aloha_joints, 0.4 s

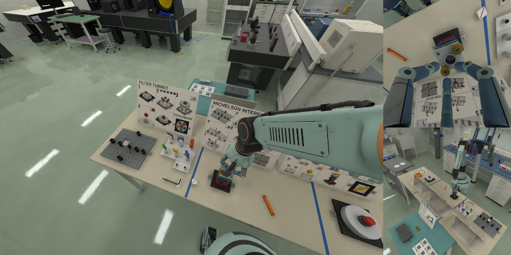R joints -26 2 133 -3 41 -10, 294 140 181, 0 0 -100, 78 62 0, 32, tips 0 -24 147, 21 12 147, -20 12 147. Torso joints 314. Base. Camera 41 235 699, 59 20 -78, 33 -95 0
[-0.450, 0.036, 2.319, -0.059, 0.710, -0.177, 0.22, 0.000, -0.024, 0.147, 0.021, 0.012, 0.147, -0.020, 0.012, 0.147, 0.314, 0.000, 0.000, 0.000]

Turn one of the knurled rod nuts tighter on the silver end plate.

[-0.416, 0.064, 2.317, -0.064, 0.683, -0.762, 0.22, 0.000, -0.024, 0.147, 0.021, 0.013, 0.147, -0.021, 0.011, 0.146, 0.314, 0.000, 0.000, 0.000]
